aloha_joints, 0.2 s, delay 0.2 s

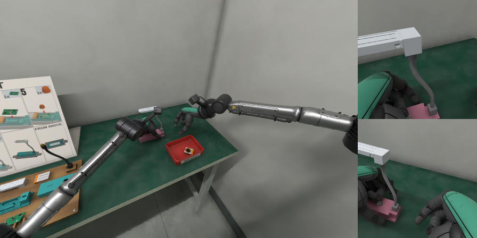R joints 101 62 -103 100 -90 32 -141, 584 -170 61, -6 47 -88, 99 13 0, 25, tips 15 20 124, 16 74 126, 6 44 74, -10 41 66, -21 39 59. L joints 54 10 -50 84 19 -60 71, 628 -82 19, 12 -53 -84, -99 -15 -5, 32, tips 15 -14 124, 15 -79 126, 6 -43 72, -10 -41 61, -22 -39 56. Torso joints 204. Base. Camera 165 -27 446, 76 -26 -60, -29 -96 5
[0.942, 0.178, -0.873, 1.465, 0.326, -1.043, 1.244, 0.33, 0.015, -0.014, 0.124, 0.015, -0.079, 0.126, 0.006, -0.043, 0.072, -0.010, -0.041, 0.061, -0.022, -0.039, 0.056, 1.767, 1.075, -1.804, 1.743, -1.562, 0.565, -2.462, 0.26, 0.015, 0.020, 0.124, 0.016, 0.074, 0.126, 0.006, 0.044, 0.074, -0.010, 0.041, 0.066, -0.021, 0.039, 0.059, 0.204, 0.000, 0.000, 0.000]

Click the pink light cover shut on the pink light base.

[0.923, 0.227, -0.839, 1.500, 0.412, -1.026, 1.202, 0.33, 0.015, -0.014, 0.124, 0.015, -0.080, 0.126, 0.006, -0.044, 0.074, -0.010, -0.041, 0.064, -0.021, -0.039, 0.058, 1.767, 1.075, -1.804, 1.743, -1.563, 0.565, -2.461, 0.26, 0.015, 0.019, 0.124, 0.015, 0.074, 0.126, 0.006, 0.044, 0.074, -0.010, 0.041, 0.066, -0.021, 0.039, 0.059, 0.204, 0.000, 0.000, 0.000]
